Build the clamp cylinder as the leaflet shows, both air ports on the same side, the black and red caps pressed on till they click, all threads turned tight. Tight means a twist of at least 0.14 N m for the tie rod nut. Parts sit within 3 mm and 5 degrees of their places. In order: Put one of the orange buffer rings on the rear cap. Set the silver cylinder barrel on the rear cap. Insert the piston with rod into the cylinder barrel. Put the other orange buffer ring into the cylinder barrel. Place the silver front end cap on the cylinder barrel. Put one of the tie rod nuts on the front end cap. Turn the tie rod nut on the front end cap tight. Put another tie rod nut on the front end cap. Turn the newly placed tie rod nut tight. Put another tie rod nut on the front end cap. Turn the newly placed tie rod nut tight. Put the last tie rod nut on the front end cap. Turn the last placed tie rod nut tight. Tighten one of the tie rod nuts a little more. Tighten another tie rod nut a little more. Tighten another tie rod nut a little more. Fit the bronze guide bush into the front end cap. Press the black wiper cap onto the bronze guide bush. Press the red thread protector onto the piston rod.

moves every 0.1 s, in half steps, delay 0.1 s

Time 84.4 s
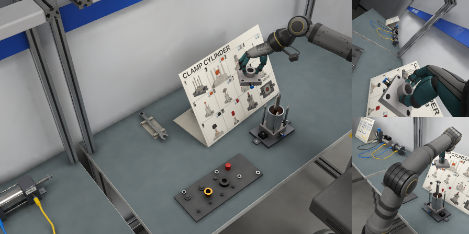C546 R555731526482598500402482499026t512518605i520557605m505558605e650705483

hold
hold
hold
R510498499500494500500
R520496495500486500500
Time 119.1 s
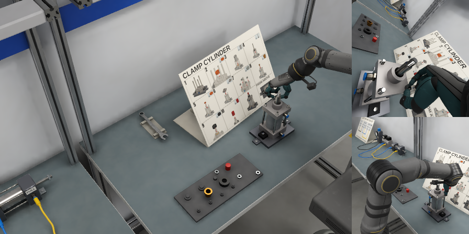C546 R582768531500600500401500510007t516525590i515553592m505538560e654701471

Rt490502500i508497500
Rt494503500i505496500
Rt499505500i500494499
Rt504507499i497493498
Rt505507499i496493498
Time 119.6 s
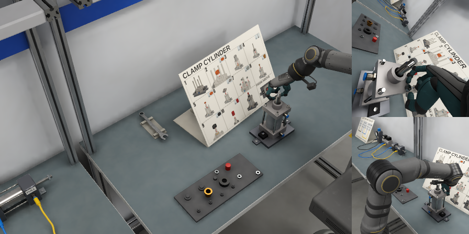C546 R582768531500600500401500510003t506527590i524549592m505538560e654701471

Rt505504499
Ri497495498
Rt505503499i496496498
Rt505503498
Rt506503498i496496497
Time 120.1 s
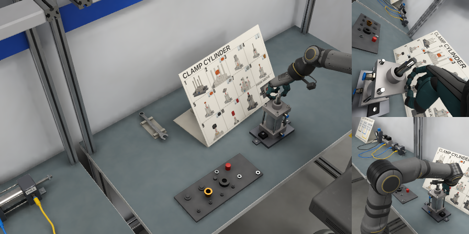C546 R582768531500600500401500510000t509530590i521548592m505538560e654701471

Rt507503498i497496497
Ri497496497
Rt506504498
R500500497i500495498
Rt503498500i500502500
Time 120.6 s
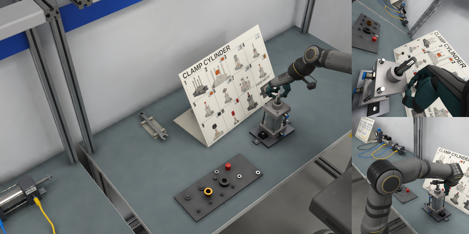C546 R582768531500600500401500510002t514528590i515549592m505538560e654701471

Rt503496500i500505500
Rt501496500
Rt497498500i502503500
Rt492500500i506500500
Rt490502500i509497500
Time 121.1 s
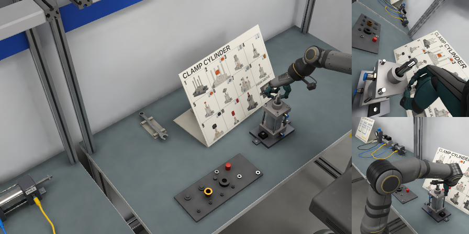C546 R582768531500600500401500510008t514524590i516553592m505538560e654701471

Rt492503500i507496500
Rt497504499i502495499
Rt503506499i498493499
Rt505507499i496493498
Rt505505499
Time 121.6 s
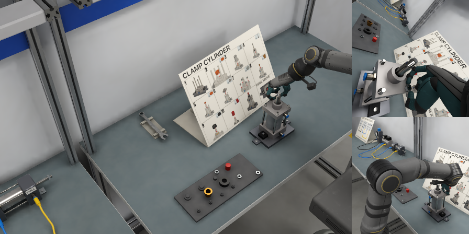C546 R582768531500600500401500510000t507529590i523547591m505538560e654701471

Ri497496498
Rt504503499
Rt505503499i496496498
Rt505503498
Rt506503498i496496498
Rt506504498i497496498
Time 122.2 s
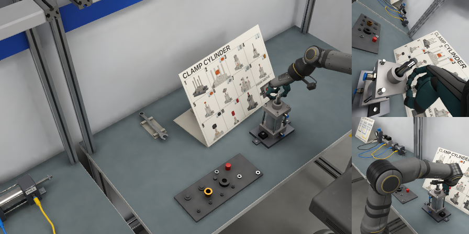C546 R582768531500600500401500510001t510529591i520548592m505538560e654701471

hold
Rt505505498
Rt503499499i499501499
Rt502498499i498504499
Rt501497499i498505499
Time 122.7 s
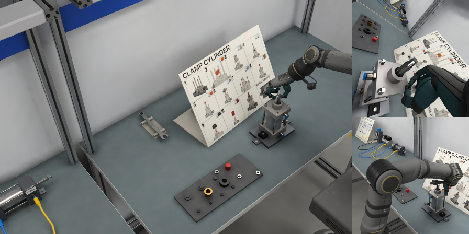C546 R582768531500600500401500510003t515527591i516549592m505538560e654701471

Rt498498500i501504500
Rt494499500i505501500
Rt491501500i509498500
Rt490502500i508497500
Rt495503500i505496500
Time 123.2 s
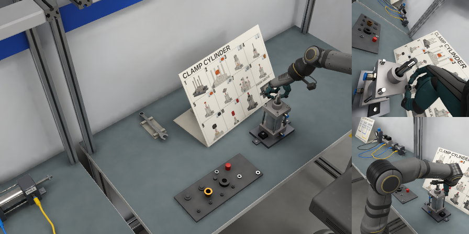C546 R582768531500600500401500510008t511525590i520553592m505538560e654701471

Rt500505499i499494499
Rt504507499i496492498
Rt505506499
Ri497495498
Rt505503499i497496498
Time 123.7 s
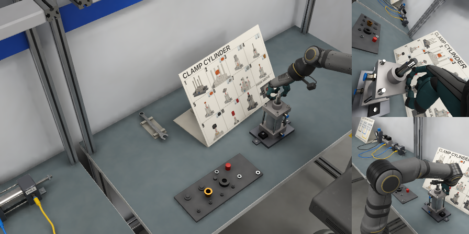C546 R582768530500600500401500510000t508530590i522547592m505538560e654701471

Ri496496498
Rt506503498
Ri496496497
Rt506504498
Ri497496497
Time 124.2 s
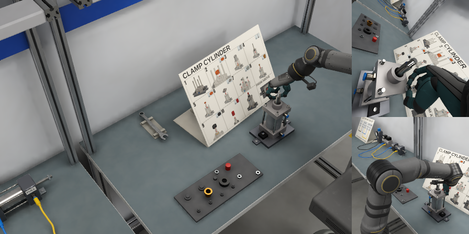C546 R582768531500600500401500510002t511528590i519548592m505538560e654701471

Rt505505498
Rt503500500i499500500
Rt502498500i500503500
Rt501497500i499505500
Rt500497499i500504499
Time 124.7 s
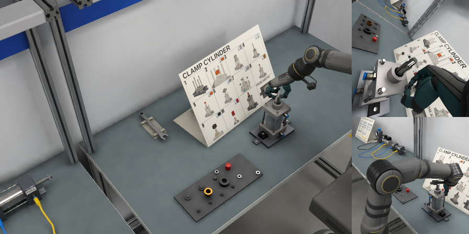C546 R582768531500600500401500510004t516527591i515550592m505538560e654701471

Rt496499500i504502500
Rt492500500i508499500
Rt490502500i509497500
Rt493503500i506496500
Rt498504499i501495499
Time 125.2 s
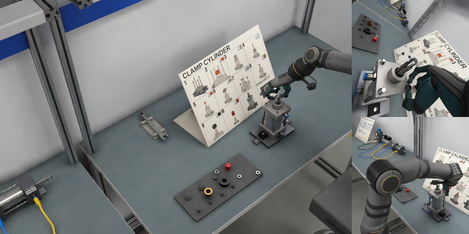C546 R582768531500600500401500510007t509525590i522552592m505538560e654701471

Rt503506499i497493498
Rt504507499i495492498
Rt504505499i496494498
Rt504504499
Rt505503499i497496498
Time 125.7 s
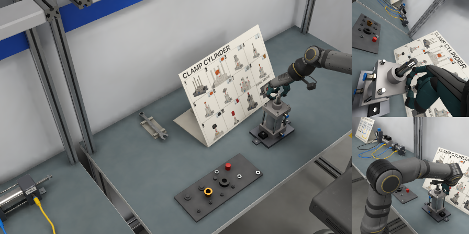C546 R582768531500600500401500510000t507530590i522547592m505538560e654701471

Rt506503498i496496497
Rt506503498
Rt507503498i497496497
Ri497496497
Rt506504498i498496498
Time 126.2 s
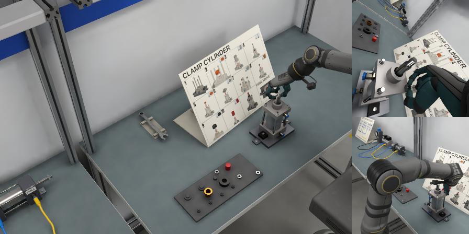C546 R582768531500600500401500510001t510529590i518548592m505538560e654701471

Rt505505498
Rt503498500i499501500
R500500497t503497500i499504500
Rt502496500i499505500
Rt498498500i502503500
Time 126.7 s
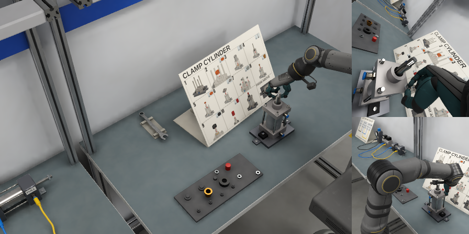C546 R582768531500600500401500510005t515526590i515550592m505538560e654701471

Rt494500500i506501500
Rt490501500i509498500
Rt491502500i508497500
Rt496504499i504495499
Rt502506499i499493498
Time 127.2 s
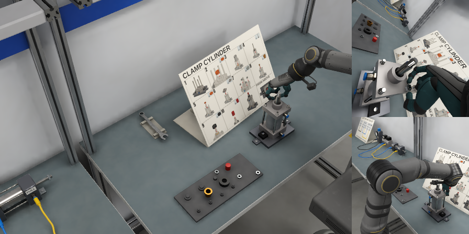C546 R582768531500600500401500510006t507525590i523552592m505538560e654701471

Rt505508499i496492498
Rt505505499
Ri496496498
Rt504503499
Rt504503499i496496498
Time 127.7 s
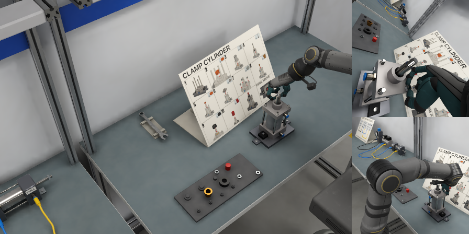C546 R582768531500600500401500510000t509530590i522547592m505538560e654701471

Rt505503498
Rt506503498i497496498
Rt506504498i497496498
Rt506504498
hold
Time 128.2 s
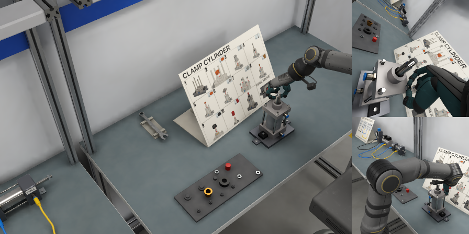C546 R582768531500600500401500510002t512528591i518548592m505538560e654701471

Rt503499499i499501499
Rt502498499i498503499
Rt501497499i498505499
Rt499498500i500504500
Rt495499500i505502500
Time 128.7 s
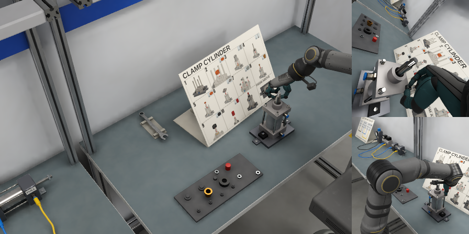C546 R582768531500600500401500510006t516526590i515551591m505538560e654701471

Rt491501500i508499500
Rt490502500i508497500
Rt494503500i505496500
Rt499505500i500494499
Rt504507499i497493498
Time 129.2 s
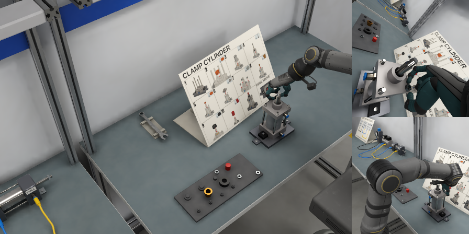C546 R582768531500600500401500510005t506526590i524551592m505538560e654701471

Rt505507499i496493498
Rt505504499
hold
Rt505503499i497496498
Rt505503498i496496497
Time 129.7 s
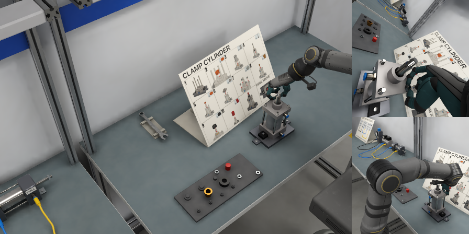C546 R582768531500600500401500510000t508530590i522547592m505538560e654701471

Rt506503498i496496497
Ri496496498
Rt506504498i497496498
hold
hold
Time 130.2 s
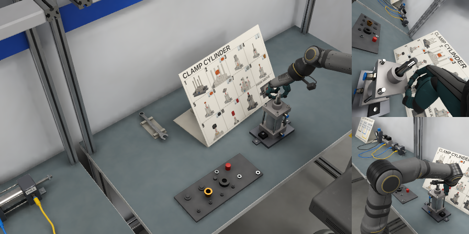C546 R582768531500600500401500510002t513528591i517549592m505538560e654701471

Rt502498500i499502500
Rt501497500i499505500
R500500500t500497499
Rt497498499i503503499
Rt493500500i507500500
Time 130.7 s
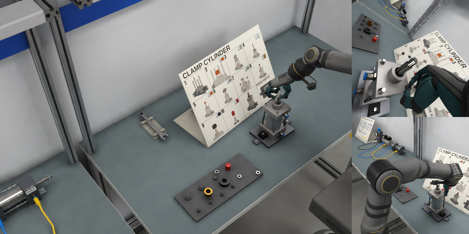C546 R582768531500600500401500510007t516525590i515553592m505538560e654701471

Rt490501501i509497500
Rt492502500i507496500
Rt497504499i502495499
Rt502506499i498493499
Rt504508499i495493498
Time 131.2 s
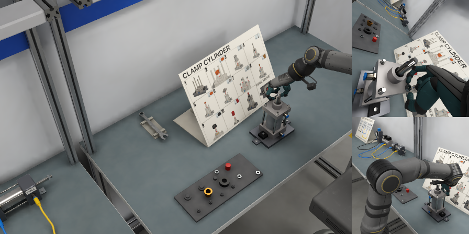C546 R582768531500600500401500510004t506526590i524550592m505538560e654701471

Rt505505499
hold
Rt505503499
Rt505503498i497496497
Rt506503498
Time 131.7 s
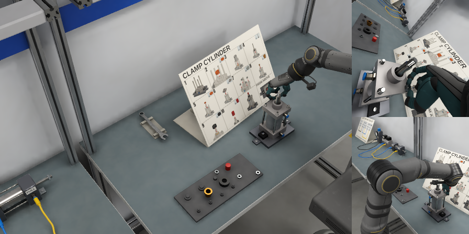C546 R582768531500600500401500510000t508530590i521548592m505538560e654701471

Rt506503498i496496497
Rt506503498i497496498
Rt506504498
hold
Rt503499500i499501500
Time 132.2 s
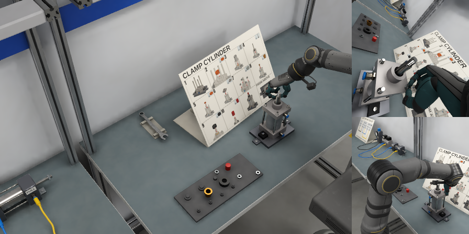C546 R582768531500600500401500510002t513528590i516548592m505538560e654701471

Rt503497500i499504500
Rt502496500i499505500
Rt499498500i501503500
Rt494499500i505501500
Rt490501500i508498500
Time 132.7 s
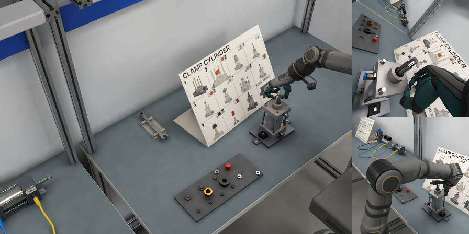C546 R582768531500600500401500510008t516524590i515553592m505538560e654701471

Rt490502500i508497500
Rt495503499i504496499
Rt501506499i500494499
Rt504507499i496493498
Rt506506499i496494498
